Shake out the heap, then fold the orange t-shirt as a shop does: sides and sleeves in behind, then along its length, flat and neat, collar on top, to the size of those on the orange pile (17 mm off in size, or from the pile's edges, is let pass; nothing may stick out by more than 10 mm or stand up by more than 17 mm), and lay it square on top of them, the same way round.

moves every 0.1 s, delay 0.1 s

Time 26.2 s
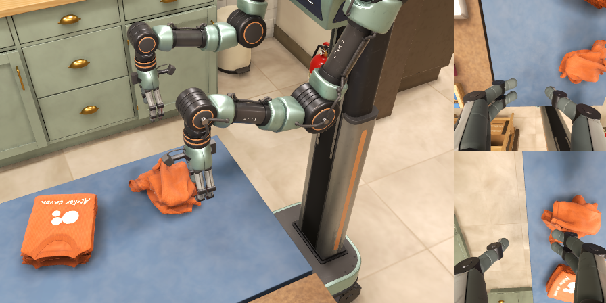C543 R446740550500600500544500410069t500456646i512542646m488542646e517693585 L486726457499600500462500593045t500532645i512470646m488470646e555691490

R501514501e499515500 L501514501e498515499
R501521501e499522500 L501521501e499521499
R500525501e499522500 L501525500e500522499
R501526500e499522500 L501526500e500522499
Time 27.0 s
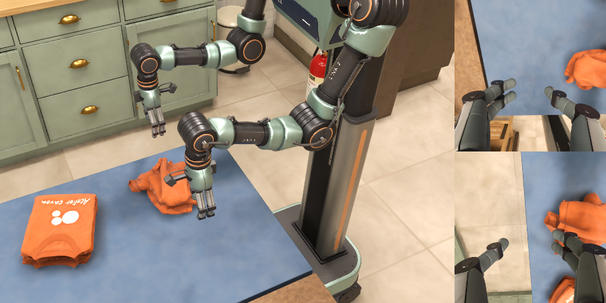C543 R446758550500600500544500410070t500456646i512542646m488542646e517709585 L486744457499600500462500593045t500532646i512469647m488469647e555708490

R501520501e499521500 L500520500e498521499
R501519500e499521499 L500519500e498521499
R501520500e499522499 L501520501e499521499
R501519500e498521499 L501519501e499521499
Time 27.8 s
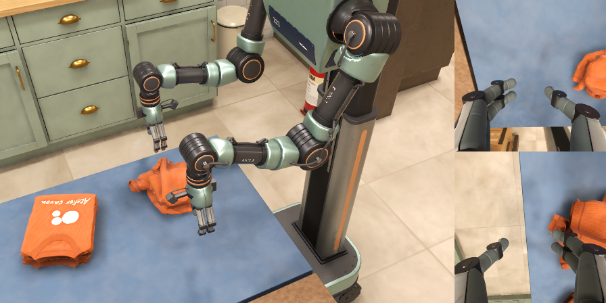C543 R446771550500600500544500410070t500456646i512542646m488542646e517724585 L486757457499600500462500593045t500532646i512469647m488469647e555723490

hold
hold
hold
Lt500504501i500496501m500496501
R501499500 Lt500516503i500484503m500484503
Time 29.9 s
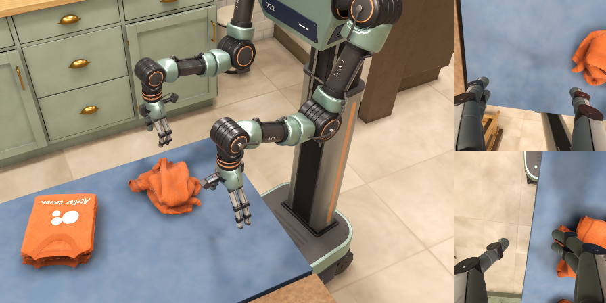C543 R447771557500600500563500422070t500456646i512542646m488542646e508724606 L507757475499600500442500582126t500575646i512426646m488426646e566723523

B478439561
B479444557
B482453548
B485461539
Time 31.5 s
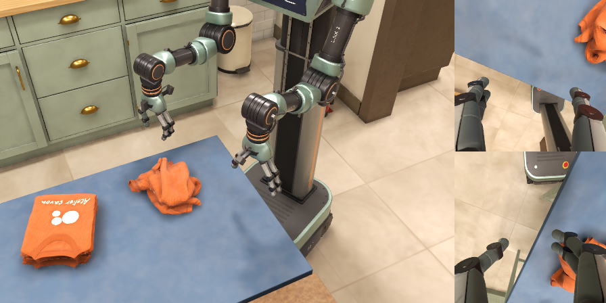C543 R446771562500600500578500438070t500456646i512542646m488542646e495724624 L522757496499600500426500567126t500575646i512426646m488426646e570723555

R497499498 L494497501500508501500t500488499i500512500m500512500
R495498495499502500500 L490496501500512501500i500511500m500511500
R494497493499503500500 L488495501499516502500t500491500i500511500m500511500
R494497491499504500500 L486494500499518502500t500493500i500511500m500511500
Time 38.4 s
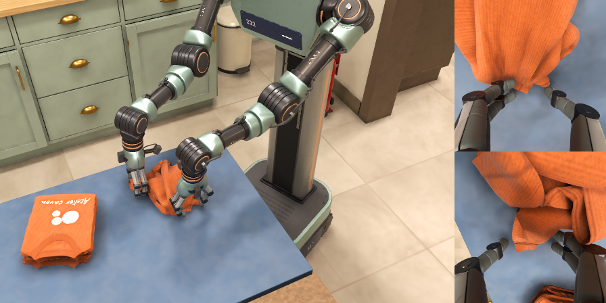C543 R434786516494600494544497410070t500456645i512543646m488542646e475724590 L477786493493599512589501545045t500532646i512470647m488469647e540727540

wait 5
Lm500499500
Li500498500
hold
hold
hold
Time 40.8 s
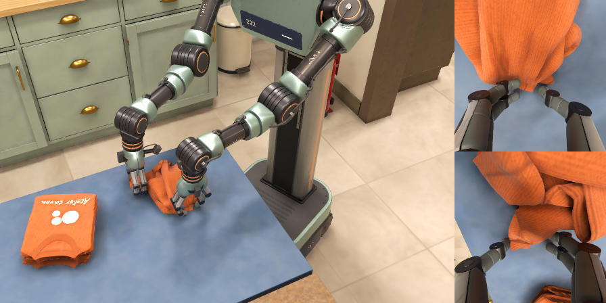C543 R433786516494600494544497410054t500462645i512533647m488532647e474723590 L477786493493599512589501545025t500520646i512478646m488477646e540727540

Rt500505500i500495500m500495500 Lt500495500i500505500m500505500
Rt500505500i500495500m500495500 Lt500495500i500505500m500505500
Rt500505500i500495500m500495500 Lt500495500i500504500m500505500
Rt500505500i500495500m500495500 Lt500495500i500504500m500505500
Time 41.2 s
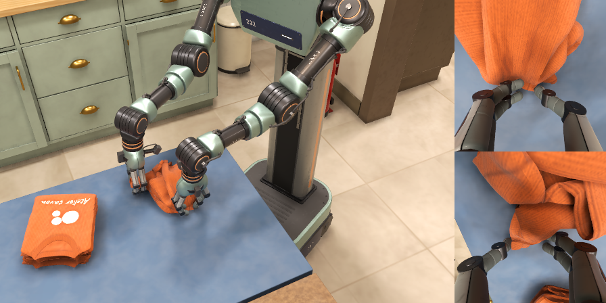C543 R433786516494600494544497410045t500465645i512528647m488526647e474723590 L477786493493599512589501545014t500514646i512483646m488482646e540727540

Rt500505500i500495500m500495500 Lt500495500i500504500m500504500
Rt500505500i500495500m500495500 Lt500495500i500504500m500504500
Rt500505500i500495500m500495500 Lt500495500i500505500m500504500
Rt500505500i500495500m500495500 Lt500495500m500504500
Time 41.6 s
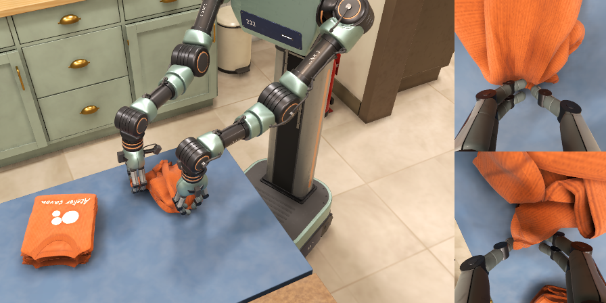C543 R433786516494600494544497410036t500468645i512522647m488520647e474723590 L477786493493599512589501545004t500508646i512487646m488486646e540727540

Rt500505500i500495500m500495500 Lt500495499i500505500m500504500
Rt500505500i500495500m500495500 L502501501t500495499i500505500m500504500
Rt500505500i500495500m500495500 Lt500497500i500505500m500504500
Rt500505500i500495500m500495500 Li500505500m500504500
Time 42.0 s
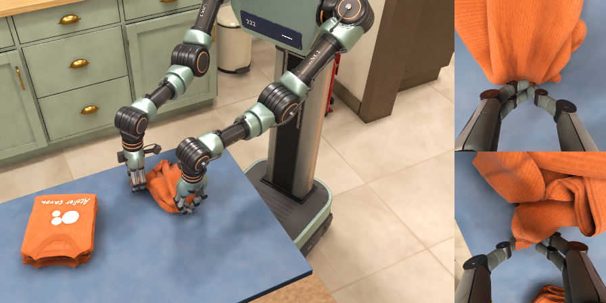C543 R433786516494600494544497410026t500473646i512517647m488514647e474723590 L477786493493599512589501545000t500503645i512492647m488491646e540727540

Rt500505500i500495500m500495500 Li500505500m500504500
Rt500505500i500495500m500495500 Li500506500m500504501
Rt500505500i500494500m500495500 Li500506499m500505500
Rt500505500i500494500m500495500 Lm500506500
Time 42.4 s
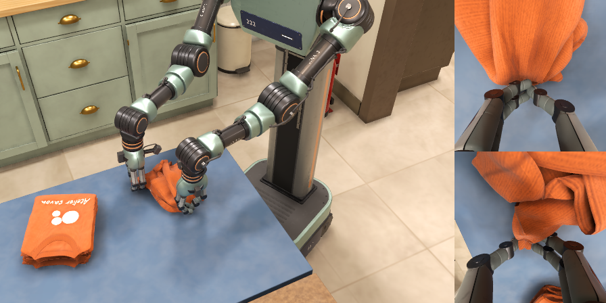C543 R433786515494600494544497410015t500478646i512512647m488508647e474724590 L477786493493599512589501545000t500503646i512496648m488493647e540727540

Rt500505500i500494500m500495500 Lm500506499
Rt500505500i500494500m500494500 Lt500490495i500508496m500507497
Rt500506500i500494500m500495500 Lt500479488i500516492m500515492
Rt500506500i500494500 Lt500471480i500524486m500522487
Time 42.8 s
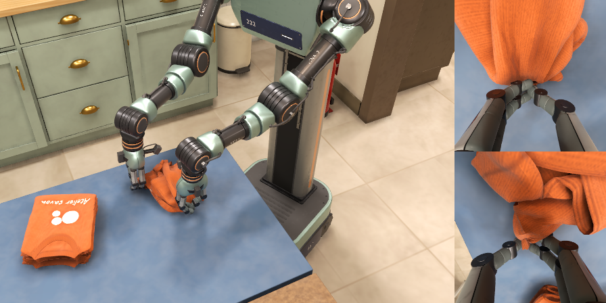C543 R433786515494600493544497410005t500482646i512506647m488503647e474724590 L477786493493599512589501545000t500503646i512497647m488496647e540727540

Rt500506500i500494500 Lt500472481
Rt500507499
Rt500505499 Lt500476483
Rt500511496i500491496m500491496
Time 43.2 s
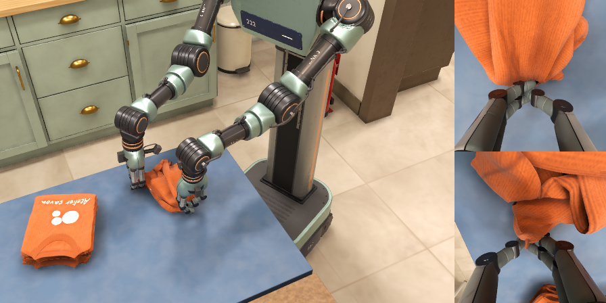C543 R434786515494600493544496410001t500486647i512504648m488503648e474723590 L477786493493599512589501545000t500498644i512501645m488498645e540727540

Rt500522489i500483491m500482491
Rt500531482i500475485m500475485
Rt500531481
Rt500529482
R500502503 Li500519489
hold
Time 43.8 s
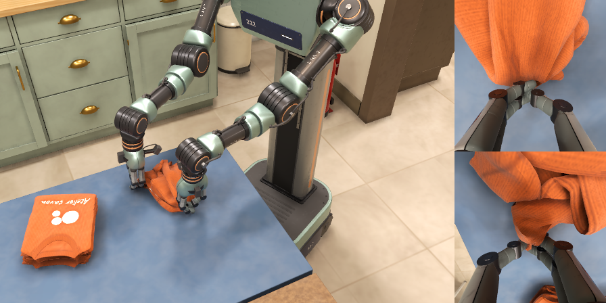C543 R434786515494600493544496410000t500489645i512501646m488501647e474724590 L477786493493599512589501545000t500497643i512502645m488498645e540727540

Rt500528484
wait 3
R500496503 L501498501
R500489503499502501500 L501495500
R499479503498503501500 L502491499501500500500
R500473505498504501500 L502487499501501501500t500479485i500517490m500517490
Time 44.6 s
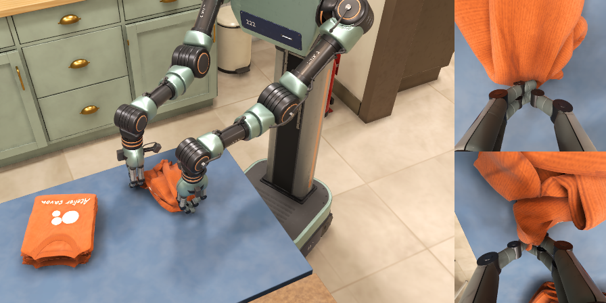C543 R433782516493599492542496409000t500489645i512501646m488501647e476725591 L477785493494599513589500545000t500497643i512502645m488499645e540727540

R499469506497504501500 L503486499t500484490i500512493m500513493
R500471507497504500500 L503488499500500501500t500485491i500511494m500512494
R499471507495507500500 L503490499501500501500t500483489i500513493m500514493
R498472508494510500500 L503490499501500501500t500480486i500516491m500516491
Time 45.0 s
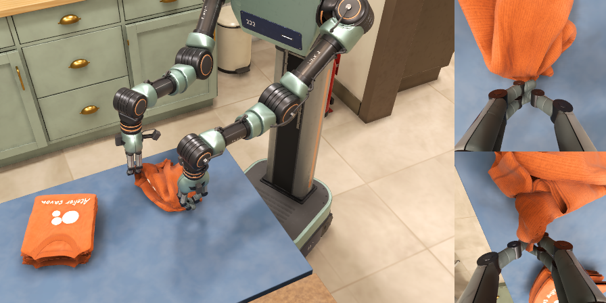C543 R432770518492599488535491407000t500489645i512501646m488501647e478728592 L478780492492599514590501544000t500498644i512501645m488498646e541727539

R498472509492512500500 L503490499t500478484i500518489m500519489
R498472510491512500500 L503490499500500502500t500507502i500495501m500498501
R498473512491513500500 L503491499t500508502
R497473514491513500500 L503491499501500501500i500494501m500497501
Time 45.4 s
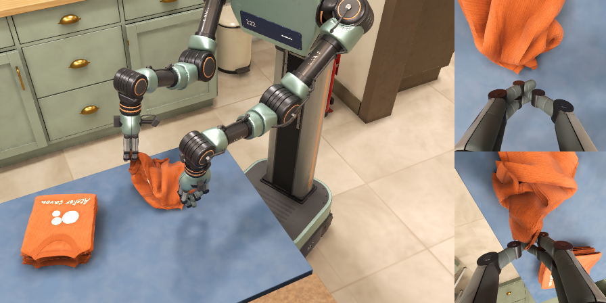C543 R431759522489597477519479404000t500489645i512501646m488501647e480733596 L479776491490599514590503544000t500501644i512500645m488497646e541728539

R497474514492513499500 L503492499501500501500t500504500i500496501m500499500
R497475514492513499500 L503492499t500502500i500498501m500501500
R496475515492513500500 L503493499500500502500t500504500i500497501m500499500
R496475517491513500500 L504493499t500503500m500499500
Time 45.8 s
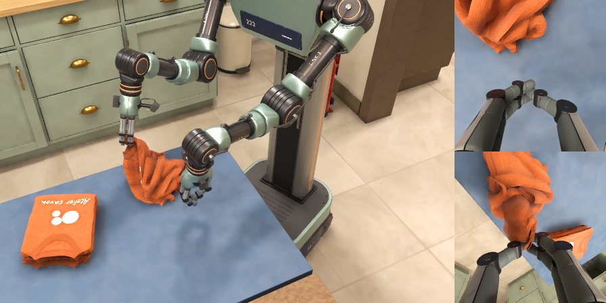C543 R430749527484593468500468405000t500489645i512501646m488500647e480736599 L480774491489598515590504544000t500501643i512500645m488497646e542728538

R497476518491512500500 L504494499501500501500m500499500
R497477517492512500500 L503494500501500501500t500503501i500495502
R497482514494510500500 L503495500
R497486511495507500500 L503497500500500501500t500504501
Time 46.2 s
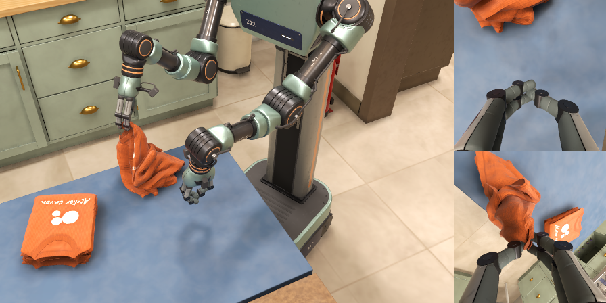C543 R428739534478589460484456411000t500489645i512501646m488500647e480739603 L481771490487598516590505544000t500502642i512500644m488497645e543728537

R499493506 L502498500i500494502m500498501
R500497503499501500500 Lt500504501
R501499501 Lt500504501
Li500493503
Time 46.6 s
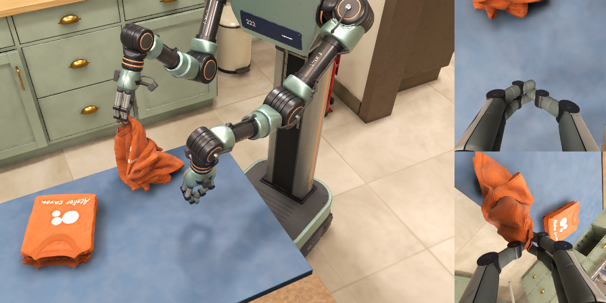C543 R427738535477588459482455412000t500489645i512501646m488500647e480739604 L481771490487598516590505544000t500503642i512500644m488497645e544728537

Lt500505501
Lm500497501
Lt500505501i500492503
hold
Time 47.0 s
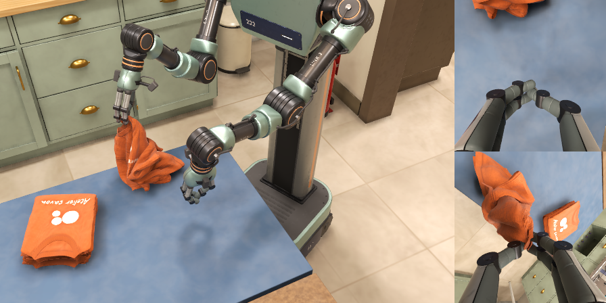C543 R427738535477588459482455412000t500489645i512501646m488500647e480739604 L481771490487598516590505544000t500504641i512500644m488496646e544728537

hold
Lt500501501i500498501m500501500
Lt500488494i500509495m500510495
Lt500504502i500498501m500498501
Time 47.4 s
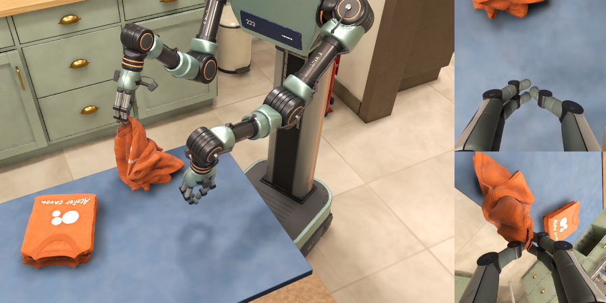C543 R427738535477588459483455412000t500489645i512501646m488500647e480739604 L481771490487598516590505544000t500505642i512495646m488496646e544728537

Li500498501m500498502
hold
Li500500501
Lt500501501i500501500m500501500
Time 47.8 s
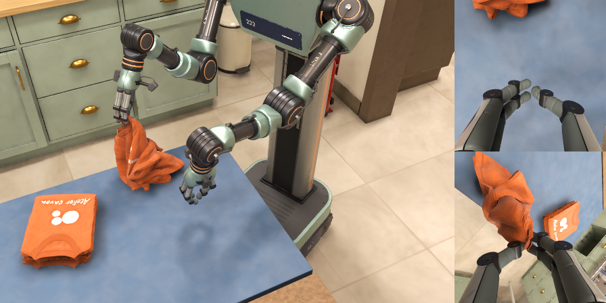C543 R427738535477588459483455412000t500489645i512501646m488500647e480739604 L481771490487598516590505544000t500511645i512494647m488495647e543728537

Lt500500501
Lm500500499
Lt500509504i500490503m500489503
Lt500532507i500475506m500470506
Lt500549504i500455505m500450504
Lt500552497i500451500m500452500
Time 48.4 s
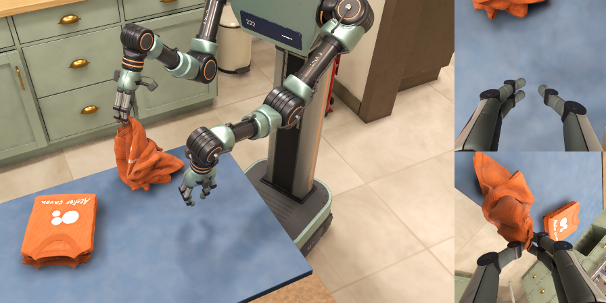C543 R427738535477588459483455412000t500489645i512501646m488500647e480739604 L481771490487598516590505544053t500539652i512471653m488468653e543728537

Li500464497m500467497
Lt500518495i500476495m500476494
Lt500507497i500484495m500485495
Li500490496
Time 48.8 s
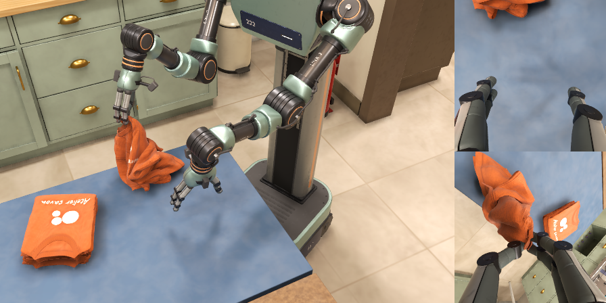C543 R427738535477588459483455412000t500489645i512501646m488500647e480739604 L481771490487598516590505544126t500574646i512431649m488430648e543728537

hold
hold
hold
hold
hold
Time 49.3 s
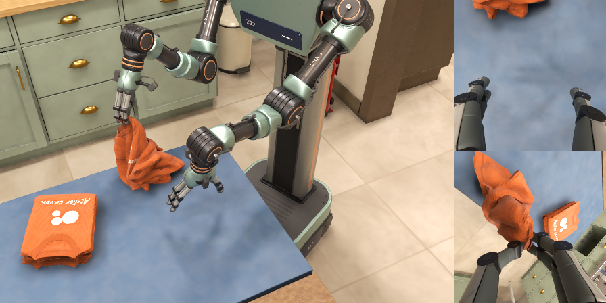C543 R427738535477588459483455412000t500489645i512501646m488500647e480739604 L481771490487598516590505544126t500575645i512426647m488426647e544728537

R501497500500497501500 L503497500501498501500t500492500i500507500m500507500
R502495499499494503500 L506495499502497503500t500488500i500512500m500512500
R503493499499490506500 L509493497503495505500t500489500i500511500m500511500
R505491498499487508500 L511492496504493506500t500491499i500510499m500510499
R506490498499485508500 L512491495505493507500t500493500i500510500m500510500
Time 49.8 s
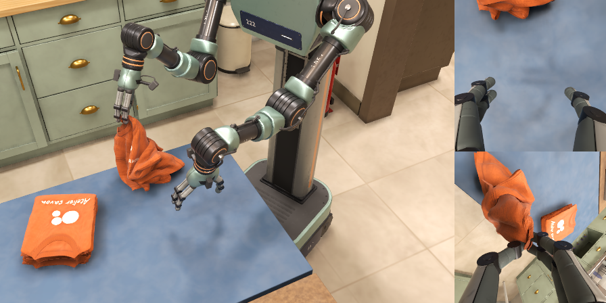C543 R428736534477587456494454412000t500489645i512501646m488500647e481739604 L483770489481596518587508549108t500563646i512438647m488439647e548731536

R505491497499485508500 L512491496505493507500t500494500i500511500m500511500
R504491498499485508500 L512490496505493507500t500494500i500511500m500512500
R505491498499484508500 L512490496505493506500t500493500i500511500m500511500
R505491498499485508500 L512491497505493506500t500493500i500504500m500504500
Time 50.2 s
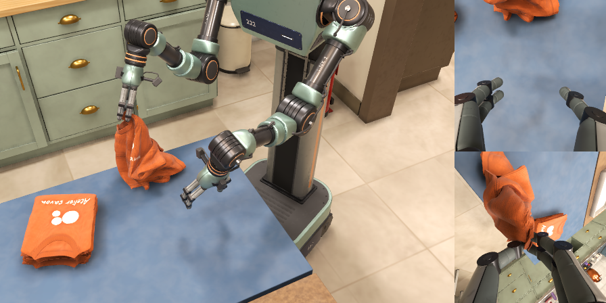C543 R430733533477583450519453414000t500489645i512501646m488500647e481740604 L488766487470593522580512558087t500555646i512451647m488452647e555734533

R505491497499485508500 L511491497505493507500t500492500i500504500m500503500
R505492497499485508500 L510490498505492507500t500497500i500501500m500501500
R504492498499485509500 L510490498505492507500t500496500i500508499m500508499
R504492498498485508500 L510490498505493507500t500499500i500502500m500501500
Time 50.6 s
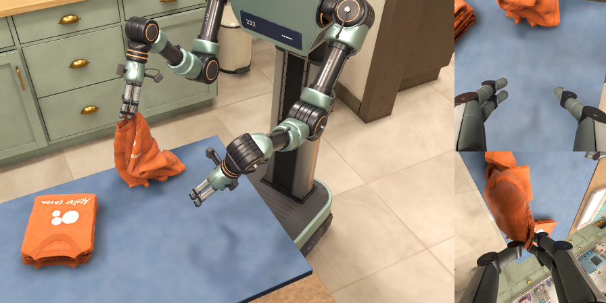C543 R432729531479580444542456421000t500489645i512501646m488500647e482740604 L492762485459588525572515568075t500548646i512456647m488456647e563737531

R505492498498485508500 L510491498505494507500t500496500
R505492498499484508500 L510491498505493507500t500491500i500505500m500505500
R505492497499485508500 L509491499505493507500t500497500i500499500m500499500
R505491497499485508500 L509491499505493506500i500498500
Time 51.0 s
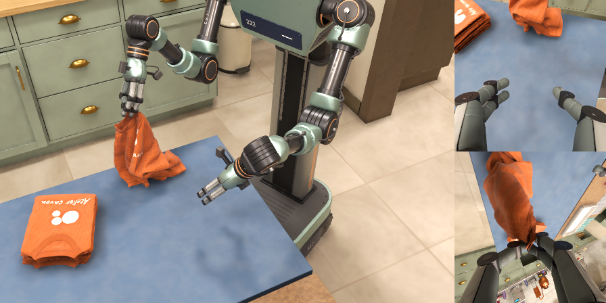C543 R433727529483577439563461433000t500489645i512501646m488500647e480740605 L495759484448581526563516576065t500542646i512460647m488460647e571739529

R505492498499485508500 L508490500505493506500
R505492498499485509500 L508490501505493507500
R505492498498485509500 L508490500505493507500t500501500
R505492497497486509500 L508491500505493507500
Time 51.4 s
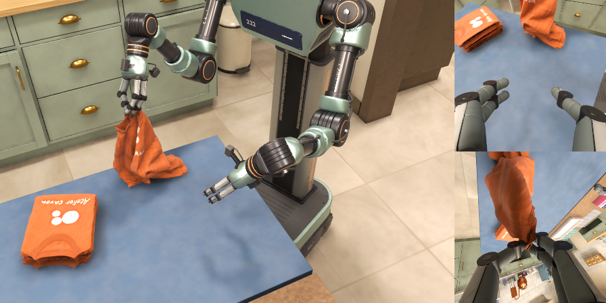C543 R435724528487574434580469449000t500489645i512501646m488500647e479740605 L498755484438574526554516583069t500543646i512458647m488457647e580740529

R505492498497486509500 L507491501504493507500
R506493498498486510500 L507491501504493507500
R506493499498486510500 L508490501505493507500
R507493498497486510500 L508490501505493507500
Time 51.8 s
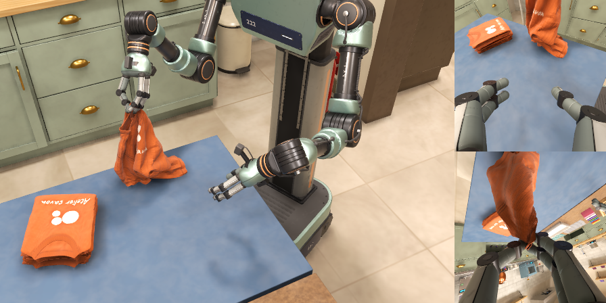C543 R438721526491571430592479468000t500489645i512501646m488500647e478740605 L501751484429566524544515589069t500544646i512457647m488457647e589741529

R507493499497486509500 L507491502505493506500
R507493499497486509500 L507491502505493506500
R507493499497486510500 L507490502505493507500
R507493499497486510500 L507491502505493507500
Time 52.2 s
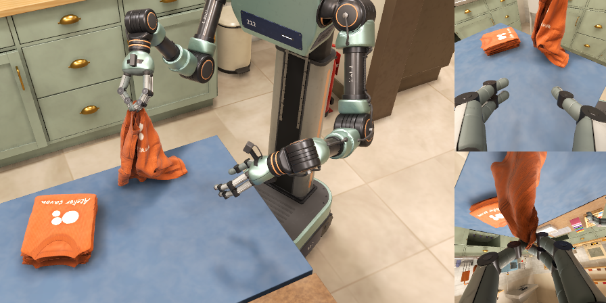C543 R441718525496567426599491487000t500489645i512501646m488500647e477740606 L504747484421558521533512594069t500544646i512457647m488457647e598742530

R508493500498486510500 L506490502504492507500
R508493500498486510500 L506490502504492507500
R508493500497486509500 L506490503505493507500
R507493499497486509500 L506491503505493507500
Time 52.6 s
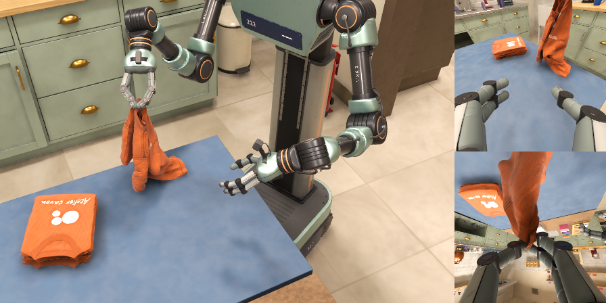C543 R444715524503564423599508510000t500489645i512501646m488500647e476740606 L507743484413547514520508598069t500544646i512457647m488457647e608742532

R507494499498486510500 L505491503505493507500
R508494499498486510500 L505490503505493507500
R509494500497486509500 L505490504504493506500
R507495500497489507500 L504492504503494505500
